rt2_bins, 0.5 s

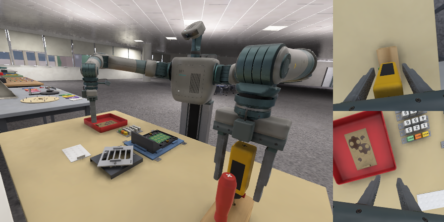R 576 -372 82, 0 0 -100, 57 82 0, 46. L 762 364 131, 0 0 -100, 25 97 0, 77. Base. Camera 1103 351 376, -85 -44 -27, -47 88 5

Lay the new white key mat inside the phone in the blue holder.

0 199 189 123 128 128 18 164 128 128 128 128 128 128 102 128 128 128
